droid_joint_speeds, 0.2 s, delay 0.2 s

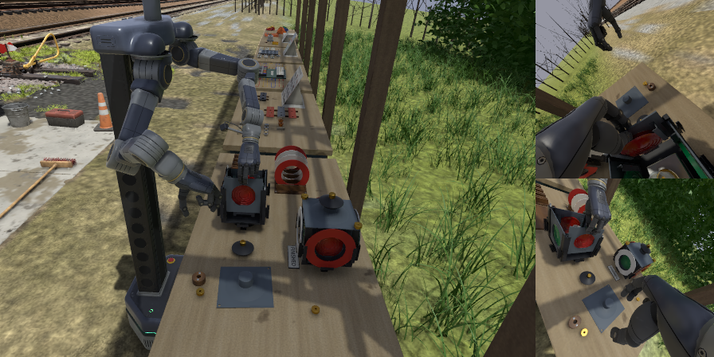R joints 97 49 -39 75 70 -106 -72, 294 -572 301, 0 0 -100, 87 50 0, 58, tips 15 10 124, 24 83 125, 6 83 125, -10 40 66, -21 39 59. L joints -18 78 -106 58 106 -32 -24, 390 -269 227, -3 -6 -100, 0 100 -6, 0, tips 14 -40 123, 23 -51 124, 6 -51 124, -10 -43 56, -22 -42 51. Torso joints 821. Base. Camera 480 -1352 841, 0 87 -48, 100 3 5

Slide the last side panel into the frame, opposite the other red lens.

[0.00, 0.00, 0.00, 0.00, 0.00, 0.00, 0.00, 0.40, 0.000, 0.000, 0.000, 0.000, 0.000, 0.000, 0.000, 0.000, 0.000, 0.000, 0.000, 0.000, 0.000, 0.000, 0.000, -0.05, -0.13, -0.01, -0.15, 0.07, 0.06, -0.17, 1.00, 0.000, 0.000, 0.000, 0.000, 0.000, 0.000, 0.000, 0.000, 0.000, 0.000, 0.000, 0.000, 0.000, 0.000, 0.000, -0.003, 0.000, 0.000, 0.00]
